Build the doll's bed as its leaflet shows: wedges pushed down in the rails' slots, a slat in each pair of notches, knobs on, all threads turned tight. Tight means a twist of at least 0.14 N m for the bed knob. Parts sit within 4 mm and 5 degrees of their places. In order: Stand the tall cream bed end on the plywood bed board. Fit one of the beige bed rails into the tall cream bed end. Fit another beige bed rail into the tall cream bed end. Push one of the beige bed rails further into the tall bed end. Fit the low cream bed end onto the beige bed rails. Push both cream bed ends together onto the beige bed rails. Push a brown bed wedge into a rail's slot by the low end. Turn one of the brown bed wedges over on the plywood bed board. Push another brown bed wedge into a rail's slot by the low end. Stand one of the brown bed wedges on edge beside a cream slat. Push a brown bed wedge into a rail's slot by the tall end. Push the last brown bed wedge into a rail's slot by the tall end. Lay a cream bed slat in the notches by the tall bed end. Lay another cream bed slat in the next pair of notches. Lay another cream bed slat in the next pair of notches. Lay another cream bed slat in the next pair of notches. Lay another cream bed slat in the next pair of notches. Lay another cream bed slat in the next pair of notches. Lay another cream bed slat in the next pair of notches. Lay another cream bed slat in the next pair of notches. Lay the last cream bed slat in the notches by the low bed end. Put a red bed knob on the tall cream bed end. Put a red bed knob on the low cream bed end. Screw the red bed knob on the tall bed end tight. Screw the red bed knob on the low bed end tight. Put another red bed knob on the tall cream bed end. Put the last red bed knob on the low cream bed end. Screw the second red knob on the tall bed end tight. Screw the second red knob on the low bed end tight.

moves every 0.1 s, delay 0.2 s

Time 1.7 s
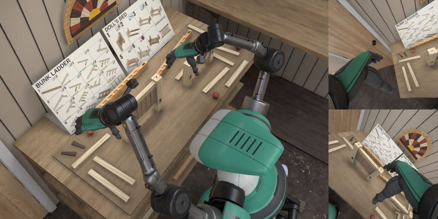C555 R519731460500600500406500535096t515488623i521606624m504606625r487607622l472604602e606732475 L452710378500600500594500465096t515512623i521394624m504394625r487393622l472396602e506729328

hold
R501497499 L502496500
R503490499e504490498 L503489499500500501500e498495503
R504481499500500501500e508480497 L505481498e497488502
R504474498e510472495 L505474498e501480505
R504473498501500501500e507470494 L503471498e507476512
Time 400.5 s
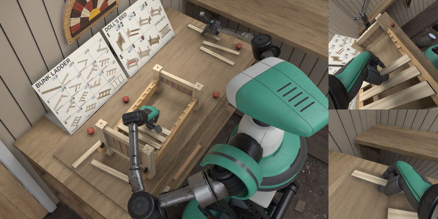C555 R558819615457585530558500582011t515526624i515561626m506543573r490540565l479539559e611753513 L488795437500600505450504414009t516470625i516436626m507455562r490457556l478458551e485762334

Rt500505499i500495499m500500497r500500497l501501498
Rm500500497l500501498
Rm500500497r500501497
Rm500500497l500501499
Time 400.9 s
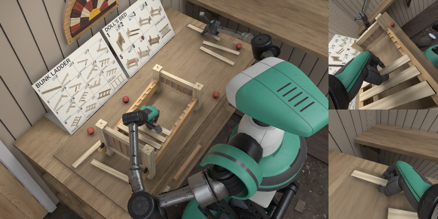C555 R558819615457585530558500582011t515526624i515561626m506544570r490540562l479540555e611753513 L488795437500600505450504414009t516470625i516436626m507455562r490457556l478458551e485762334

hold
R499493498501499500500e505492502 Lt501494499i501508498
R498480494501497500500 L500499500t500499500i500500501
R494472485501492500500 Lt500501500i500499500
R488472470501484501500i501494498 L501500500t500501500i500498500
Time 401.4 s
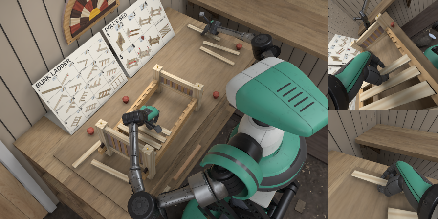C555 R557818615457585531557500582012t515526624i515561626m506544566r490541560l479541554e612751513 L488795437500600505450505414010t516470625i516436626m507455562r490457556l478458551e485762334

R483475460501477502500r500501499 L501497501t500502500i500498499
R481477456501474502500t501507499i501493498l500500499 L501492501t500503500
R479480455501473502500t501509498i501492498m500501498r500501498 L500483500t500508499i500493499m500501504r500500503l501502502
R479481454501473502500t501510497i501491497r500501498l500501498 L499474497t500512499i500489499m500502507r500501504l500501503e497489499
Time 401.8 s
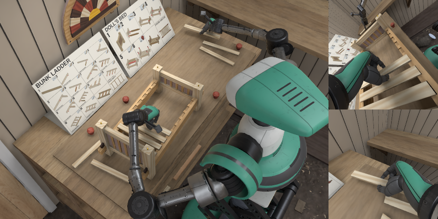C555 R553807603450584522539499592012t515526624i515561626m506544566r490541559l479541554e628745513 L488795437500600505450504414013t515472625i516434626m507455562r490457556l478458551e484761334

R479480454501473502500t501511497i502490496m500501498r500501498 L496466490t500513499i500488499m500501508r500502507l501502505e497484495
R479479454501474502500t501512497i502488496m500500498 L494459482m499501507l500501504e498482489
R479480454501474503500i502489496l500500499 L492456475499499500500t500504500m499500505r500500504
R478480454501473503500r500500499 L490456472r500500502l500500502
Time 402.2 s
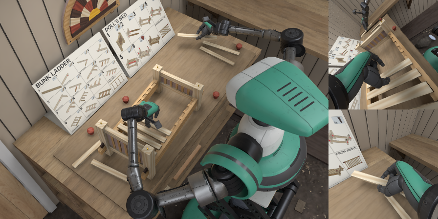C555 R544798583444582503501497600012t515526624i515560625m507545565r490543557l478542552e641742510 L487784436500600505450505414028t515483624i516423625m507457569r490458560l478459554e483757333

R478480455502473502500 L489456471r500500502
R478480455502473502500 L487458471m500500501l500500502
R477480455501473502500 L483463468499499500500r500500502
R477479455501473502500 L479469464r500501501
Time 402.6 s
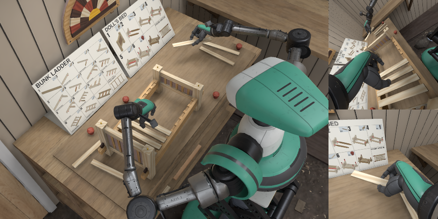C555 R535790562444581483464494593011t515526624i516560625m507545563r490543556l478542551e646740508 L483766424499600505451504413034t515487624i516420625m506457573r490459564l478460558e484750327

R477479454501473502500 L474478461499499499500
R477480454501473502500 L470489460l501501501e509491480
R477480454501474503500 L467501460498499500500
R476480453501474503500e482496507 L465509462
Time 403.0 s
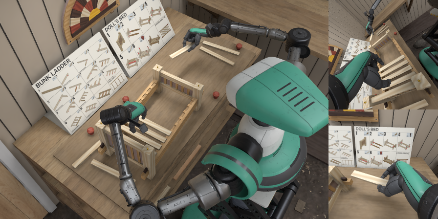C555 R527782542452580464431491572011t515526624i516560625m507545563r490543556l478542551e645740509 L475752409500600504452503412034t515487624i516420625m506457574r490460566l478460559e486745320

R477481453501473502500 L465517465
R477479454502473502500 L466523468
R477479454501474502500 L469531474499499500500
R477480454501475502500t502508498i501493498 L473539481
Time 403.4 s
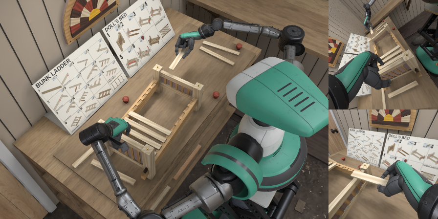C555 R518773521467580450409488540011t515526624i516560625m507545563r490543556l478542551e637739512 L460755393500600503453502412034t515487624i516420625m506457574r490460566l479461560e490744312

R477483453501474502500t501505499i500496499e462497505 L479545491
R476488452501473502500m500500502r500500501l501499501e457497503 L485549501499499501500
R476495451502473502500r500499502l501499502e451500501 L491550508
R476503450502473502500m500500503e450504497 L495551513499499500500e498511506
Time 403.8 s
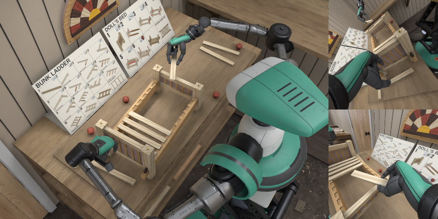C555 R509765501486581443401485503012t516526624i516561625m507545563r490543556l478542551e622738514 L448771384500600502454502411034t515487624i516420625m506457574r490460566l479461560e492746309

R477509451501473502500e448507493 L496549514
R477514452501474502500i501494499r500500501e447508488 L497545513500499501500
R478520452501474502500i501495499e446510483 L498542510
R478520452502474502500i501494498 L499536507
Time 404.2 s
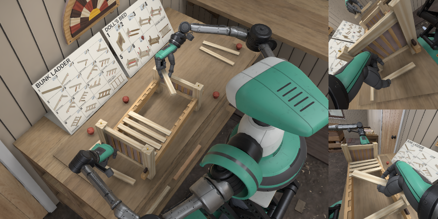C555 R500766479507582444409482463012t516526624i515561625m507545566r490542558l479541553e601739513 L445793389500600501454501411034t515487624i516420625m506457574r490460566l479461560e491751312

R480522454502476502500t501507499i501493498m500500499 L500531504
R481521457502478502500t501508498i501492497r499501499l500501499 L500525502
R484523464501481502500t501510498i501491498m500500498r499501498 L500516501
R489526474501486501500t501511498i502490497m500500498l500501498e469508472 L501507500
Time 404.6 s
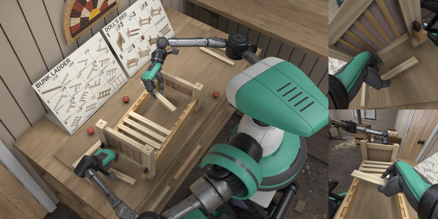C555 R491775459526584452430482431012t516526624i516561625m507545566r490542559l479541553e577744503 L445809392500600501455501411034t515487624i516420625m506457574r490460566l479461560e491756315

R494527485501492501500t501512497i502489496r500501498e482508482
R498524494i502488496e491509491
R500518499500499500500t500510498i501490497m500500499e497508496
R500508501500500500500t500506499i500494499 L500499500
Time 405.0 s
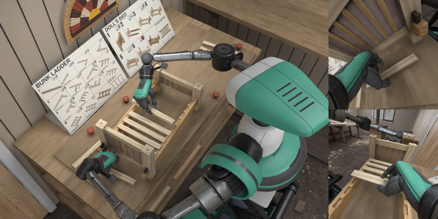C555 R487785448534585460448481417011t516527624i516561626m507545564r490543557l478542551e564748492 L444814392500600501455501411034t515487624i516420625m506457574r490460566l479461560e491758316

Rt500504499i500495499m500500501r500499501l501499501
Rm500500502r500499502l501499502
hold
Rm500500502
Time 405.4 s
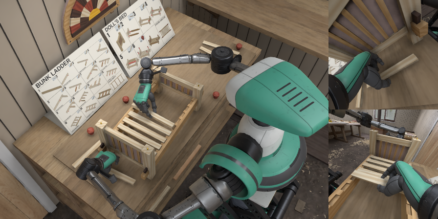C555 R486790448534585460448481417012t515526624i515561626m507545563r490543556l478542551e563750490 L444814392500600501455501411034t515487624i516420625m506457574r490460566l479461560e491758315

hold
hold
R502497500499499501500 L500507501t500495500i500505500
R503495500498498502500 L501514501
R502499500 L501513500
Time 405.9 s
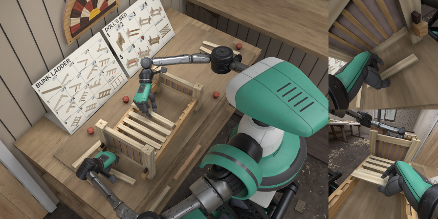C555 R486790448534585460448481417012t515526624i515561626m507544566r490542558l479541553e563750491 L444814392500600501455501411034t515487624i516420625m506457574r490460566l479461560e491758315

R501505500 L500507500t500496500i500504500
R501508500 Li499504500
R501508500 Lt499496500
R502506499 Lt500496500i500503500
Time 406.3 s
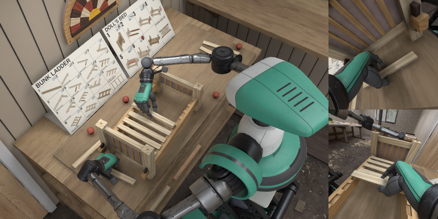C555 R487790448533585459450479416012t515526624i515561626m507544566r490542558l479541553e563750491 L445818393500600501455501411026t515482624i516425625m506457574r490460566l479461560e491760316

R503504499 Lt500496500i500504500
R502504500499500499500 Lt500496500
R500504500498499497500 Lt500496500i500504500
R501502502 Lt500496500i500504500
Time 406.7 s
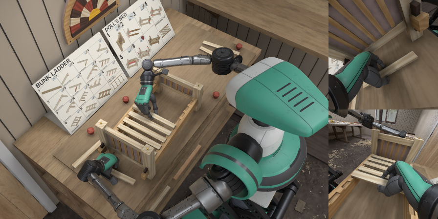C555 R488793447534585459450479416012t515526624i515561626m507544566r490542558l479541553e564752491 L445819393500600501455501411021t515479624i515429625m506457574r490460566l479461560e491760316

R502501504501500499500 Lt500496500
R501500503504500498500 Lt500495500i500504500
R499501501507500496500t500505499i501493498r500500501l500500501 Lt500495500i500504500
R498501499508500495500t500505499i501491497 Lt500495500i500504500
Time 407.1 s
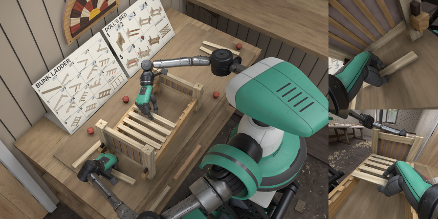C555 R488794448536583458450479416012t515526624i515562626m507544566r490542558l479541553e563753490 L445819393500600501455501411015t515475625i515433625m506457574r490460566l479461560e491760316

R498501499508500495500t500506499i502490497m500500499r500500499l500500499 L500501500t500498500i500502500
R499501499505500497500t500505499i501491498m500500498 Lt500495499i500503499l500500499
Rt500504499i501494498m500500499 Lt500491497i501508497m500500497r500500498l500500498
Rl501500500 Lt500487496i501511496r500500497l501500497
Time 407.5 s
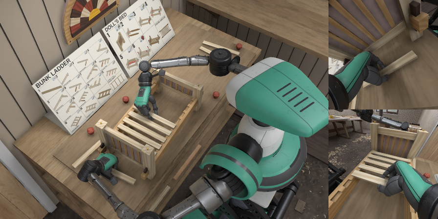C555 R488795448542585467449492414011t515527624i515562626m507545566r490542559l478541553e560750488 L445818393500600501455501411011t515472625i515435626m506457574r490460566l479461560e491760316

Ri501494498m500500501r500500501l500500501 Lt501488496m500500497r500500497
Lt501488497m500500497r500500497l501499497
Lm500500497r500500497
Lm500500497r500500497l500500498
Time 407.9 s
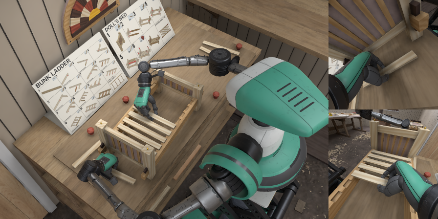C555 R488795448542585468449493414012t515527624i515562625m507545565r490542558l479541552e560750487 L445819393500600501455500411009t515471624i515436625m506457571r490460563l479461557e491760316

Lm500500497r500500497l500500498
Rt500503500i501495499m500500501 L500498500
Rt500501500i500498500 L500486500i502510498m500500497r500499497l500499498
R500499501t500499500i500501500m500500499 L499470500
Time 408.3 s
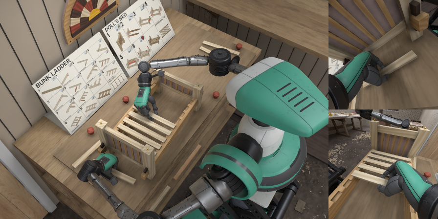C555 R488795448542585468449493414012t515527624i515562626m507545565r490542559l478541553e560750487 L445819393500600501455501411009t515471624i515436624m506457568r491460560l479461554e491760316

R501498501t500499500i500501500m500500499 L498456498m500500497l500499498
Rt500498500i500502500 L498449496501501500500e498483496
R501494501t500498500 L498446496501501499500i501512496m500499498r499499499l500499499
R502488501t500499500 L497445496501501499500
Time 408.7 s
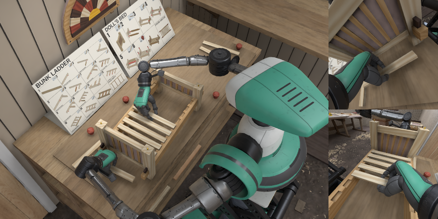C555 R488795448542585468449493414013t515526624i515564626m507545565r490542559l478541553e560750488 L444808392499600501455501411009t515470624i516436625m506457565r491459557l479460552e491757315

R505480505501502500500t500501500i500501499m500500501 L496446496501500499500
R509474511503505500500i500503499m500501503r500498503l501499502e516483520 L496445495501500499500i502511497m500499500r500498499
R519474523505511501500t500501500m499501504r500499505l501498503e533480534 L497445496501501499500
R529477533506515501500m499499507r500499505l500499502e549482541 L497446496501501499500
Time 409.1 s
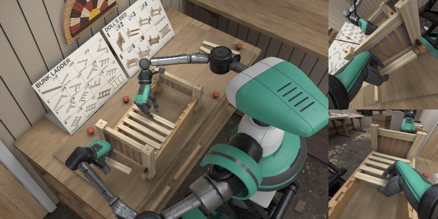C555 R489790449542585468448494415015t515525624i515565626m507545565r490542559l478541553e562747490 L443784390500600503454502411009t515470624i515436625m506456563r490459557l478459551e489750315

R534479538507518501500m499498505r500500504l500500502e557483539 L498445496501501500500
R534480538507519501500m500499504l500500502e558483531 L498446497501501500500
R533479538507519502500m500500502r500500502e558483524 L500446500501501499500
R533479538508518501500m500500502l500500502 L504447505502500499500
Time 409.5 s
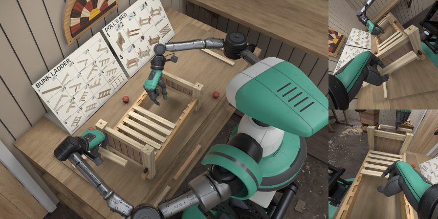C555 R499780462534589469432500427015t515526624i515568625m506544572r490541564l478539556e580739505 L441761388501600505453505412010t515470624i516436625m506455563r490457556l478459551e486745319

R533481538508518501500 L513453514e493483517
R533480538508518501500l501500502 L521459523501501499500e495484516
R532481536507517501500 L528469532501501499500e496490515
R530483533507516501500 L531478537502501500500
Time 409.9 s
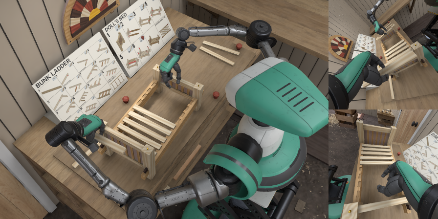C555 R512772479522593471414505450015t515526624i515568625m506543574r490541566l478539558e605733514 L443739391502600507453507412010t515470624i516436625m506455563r490457556l478459551e483738327

R525485529506514500500 L533485539502501500500
R521487525505512500500 L534488540502501499500
R517489521504510500500 L534490540
R514492516504508500500 L535490540502500499500e497496518
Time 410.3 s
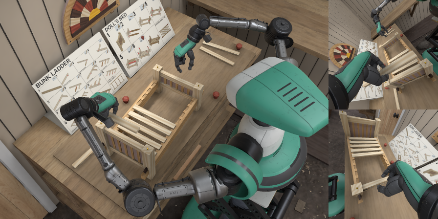C555 R525765493514596476404507473015t515526624i515568625m506543574r490541566l479539560e623731514 L456728406502600509452509413010t515470624i516436625m506455563r490457556l478459551e481735334

R508495509 L535490541502500499500e498495519
L535490540502501499500e498494523
L534490540
L534490541502501499500
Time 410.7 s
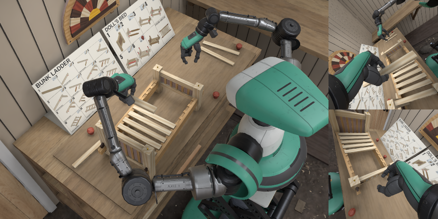C555 R530761500511597480401508485015t515526624i515568625m506543574r490541566l479539560e631731513 L471724424504599511451511413010t515470624i516436625m506455563r490457556l478459551e479734342

L534490541
L535489540502500500500
L535489540502500500500e505488530
L535489540502501499500e507487529
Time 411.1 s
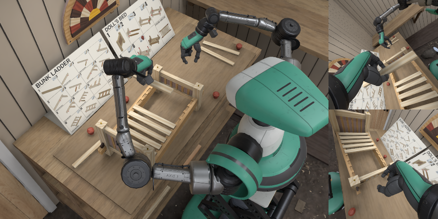C555 R530761501511597480402508484015t515526624i515568625m506543574r490541566l479539560e631731513 L486720441505599512450513414010t515470624i516436625m506455563r490457556l478459551e479731355

L534490540502501499500
L534490540
L534491541502500499500
L533493542
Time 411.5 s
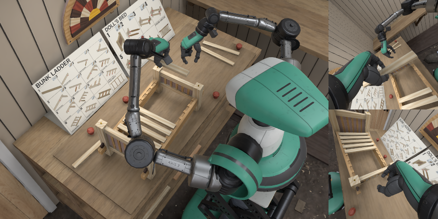C555 R530761500511597480402508484015t515526624i515568625m506543574r490541566l479539560e630731513 L501715459506599514449515415010t515470624i516436625m506455563r490457556l478459551e482725369

L529499541502501500500
L524503540503501500500e517493528
L516508536
L509512530502500499500
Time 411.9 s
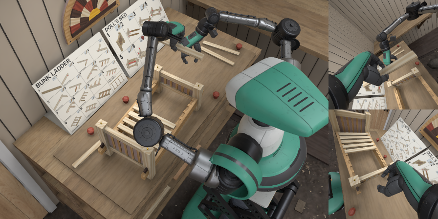C555 R530761501511597480402508484015t515526624i515568625m506543574r490541566l479539560e630731513 L515713477507598516449517416010t515470624i516436625m506455563r490457556l478459551e489720385

L503515524
L500513518
R500499500 L500508510
hold
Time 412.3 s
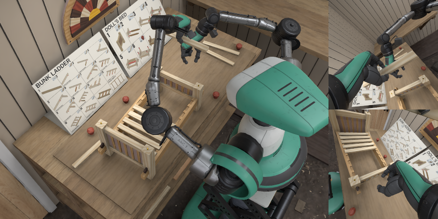C555 R530761501511597480402508484015t515526624i515568625m506543574r490541566l479539560e631730513 L520717491508598518448520417010t515470624i516436625m506455563r490457556l478459551e495720394

hold
hold
hold
hold
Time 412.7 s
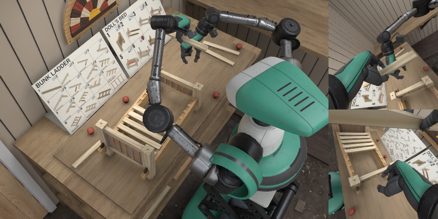C555 R530761501511597480402508484015t515526624i515568625m506543574r490541566l479539560e631730513 L520720493508598518448520417010t515470624i516436625m506455563r490457556l478459551e496721395

B500504500
B500514500
B500528500
B500541500
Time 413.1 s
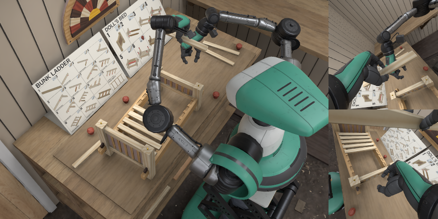C555 R530761500511597479402508484015t515526624i515568625m506543574r490541566l479539560e630730512 L520720493508598518449520417010t515470624i516436625m506455563r490457556l478459551e496721395

B500551500
B501556500
B501556500
B500553500
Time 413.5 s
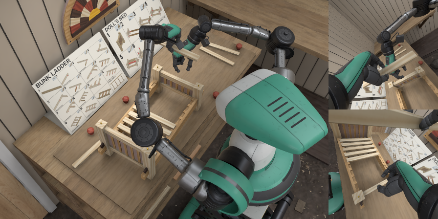C555 R519761485511597480402508484015t515526624i515568625m506543574r490541566l479539560e621730499 L508719477508598518449520417010t515470624i516436625m506455563r490457556l478459551e487721382

B500546500
B500535500
B500521500
hold
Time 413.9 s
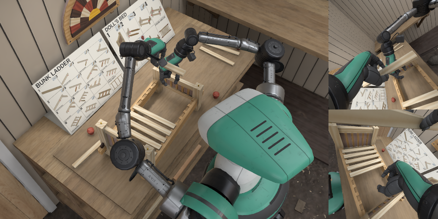C555 R506761466511597480402508484015t515526624i515568625m506543574r490541566l479539560e608730481 L495719459508598519449520417010t515470624i516436625m506455563r490457556l478459551e473721363

hold
hold
hold
hold
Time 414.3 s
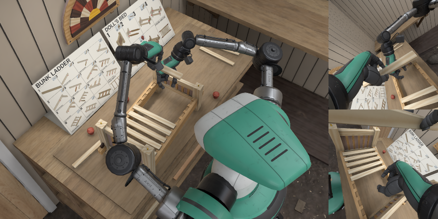C555 R504761465511597480402508484015t515526624i515568625m506543574r490541566l479539560e604730476 L494720457508598519449520417010t515470624i516436625m506455563r490457556l478459551e470721359

hold
hold
hold
hold
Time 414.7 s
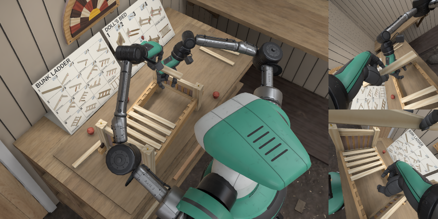C555 R504761464511597480402508484015t515526624i515568625m506543574r490541566l479539560e605730477 L493719457508598519449520417010t515470624i516436625m506455563r490457556l478459551e470721359

hold
R508504511501508499500t500495500i500505500 L500512499
R516510523502516499500t500489500i500511500 L500527499
R524515534502522498500t500488500i500511500 L500540501
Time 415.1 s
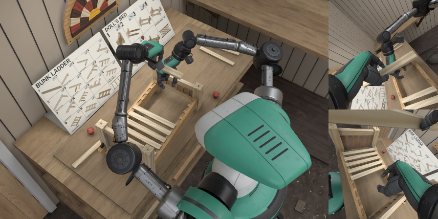C555 R505761465511597480401508486015t515526624i515568625m506543574r490541566l479539560e605730477 L494720457508598519448520417010t515470624i516436625m506455563r490457556l478459551e470721359

R528517540502526498500 L501545501
R530517543503528498500 L501549501e490527490
R530517543503528497500 L501550500
R530518542503528497500 L500550500t502489497i501511497
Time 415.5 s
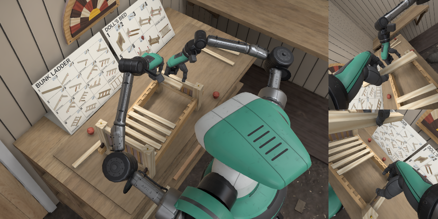C555 R515768480506598479403510521033t515514624i515580625m506543574r490541566l479539560e616734474 L494737458508598519449520417010t515470624i516436625m506455563r490457556l478459551e466731356

R529519542503528497500 L500550501
R529518543504528497500 L501550501
R530518544504529497500 L501548500e498523492
R530518543503529497500 L500546500e499520493
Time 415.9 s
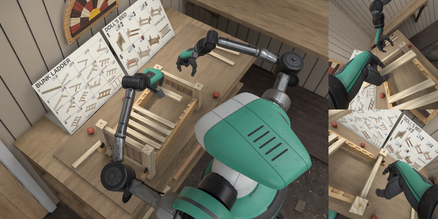C555 R527776499502598482420512559034t515513624i515580625m506543574r490541566l479539560e626737469 L494759458508598519448520417010t516470624i515436625m506455563r490457556l478459551e463743353

R530518542503528497500 L500542500e501519494
R530518542504528497500 L500537500
R530518543504528497500 L500531500
R529519542503529497500 L500526500
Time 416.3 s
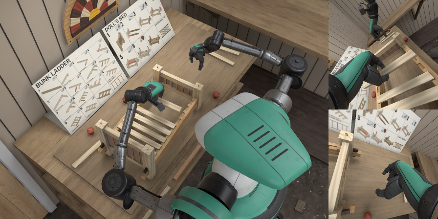C555 R539783518498599486452511587034t515513624i515580625m506543574r490541566l479539560e630738467 L494779458508598519448520417010t516470624i515436625m506455563r490457556l478459551e463753350

R529518542503529497500 L500520500
R529518542503528497500 L500511500
R529518543503528497500 L500503500
R529518543504528497500
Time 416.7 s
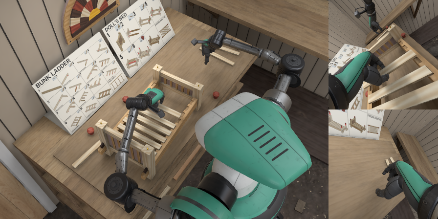C555 R552792537497600491493509599034t515513624i515580625m506543574r490541566l479539560e628738468 L494789458508598519448520417010t516470624i515436625m506455563r490457556l478459551e464759348

R528518542504528497500
R527518539503527497500e471499513
R524518536503525498500
R519518530503520498500
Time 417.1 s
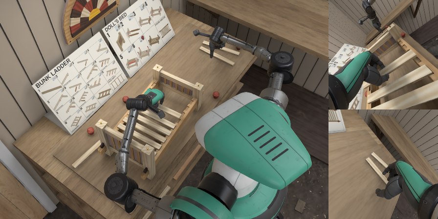C555 R565800555498600496534504594034t515513624i515580625m506543574r490541566l479539560e619739472 L494789458508598519448520417010t516470624i515436625m506455563r490457556l478459551e464759348

R513524521502514498500
R507524512502508499500 Lt500489497
R502521504501504500500
R500512500
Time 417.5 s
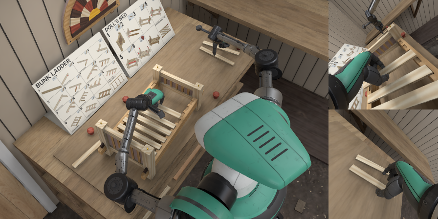C555 R572809567500600500558500582034t515513624i515580625m506543574r490541566l479539560e606741477 L494789458508598519448520417010t516470624i515436625m506455563r490457556l478459551e464759348

R500504500
hold
hold
hold
R499508499t500506500i500495500 L499499497501500500500
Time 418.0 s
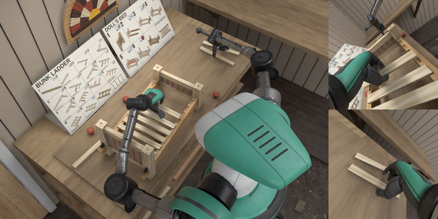C555 R573814568500600500559500580034t515513624i515580625m506543574r490541566l479539560e603743477 L494789458508598519448520417010t515470624i515436625m506455563r490457556l478459551e464759348

R498515499500499499500 L498499496502501500500
R498513499 L498503497
R499507499t500504500i500496500 L499507499
Rt500503500i500496500 L500509499
